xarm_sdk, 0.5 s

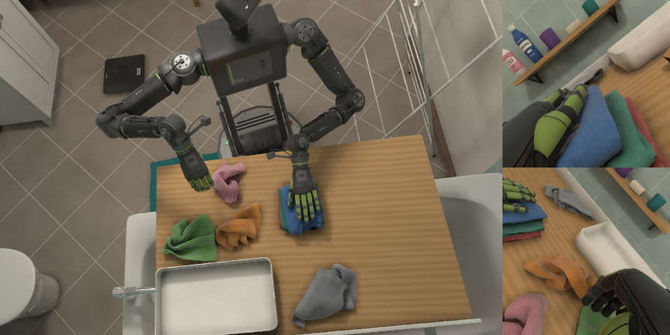R 423 -259 1025, 1 0 -100, 98 20 1, 60, tips 15 9 124, 21 84 125, 4 84 125, -13 85 122, -28 87 109. L 569 31 864, 46 -10 -88, -87 17 -47, 30, tips 56 -104 74, 26 -143 97, 4 -153 102, -17 -145 97, -40 -122 85. Base. Camera 961 -108 2248, -39 1 -92, 28 96 -11
right.set_servo_cartesian([422.6, -259.4, 1024.6, 179.5, -0.1, 101.5])
right.set_gripper_position(528)
right.move_thumb(15.1, 9.2, 124.4)
right.move_index(20.7, 83.7, 125.2)
right.move_middle(3.8, 84.1, 125.0)
right.move_ring(-12.8, 85.1, 121.6)
right.move_little(-27.6, 87.2, 109.1)
left.set_servo_cartesian([569.2, 31.0, 864.5, -151.8, -0.6, -101.3])
left.set_gripper_position(261)
left.move_thumb(55.7, -103.7, 74.1)
left.move_index(26.4, -143.0, 97.0)
left.move_middle(4.3, -153.4, 102.0)
left.move_ring(-17.5, -144.9, 97.4)
left.move_little(-40.0, -122.4, 85.4)
base.move(0.0, 0.0, 0.0)

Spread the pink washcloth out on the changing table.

right.set_gripper_position(531)
right.move_thumb(15.2, 9.0, 124.4)
right.move_index(20.6, 83.8, 125.2)
right.move_middle(3.8, 84.3, 125.0)
right.move_ring(-12.8, 85.2, 121.6)
right.move_little(-27.5, 87.2, 109.1)
left.set_servo_cartesian([569.4, 30.8, 853.7, -151.9, -0.6, -101.3])
left.set_gripper_position(259)
left.move_thumb(55.8, -103.7, 74.2)
left.move_index(26.5, -142.8, 97.3)
left.move_middle(4.5, -152.7, 102.6)
left.move_ring(-17.9, -144.3, 97.9)
left.move_little(-40.1, -122.5, 85.3)
base.move(0.1, 0.1, 0.0)
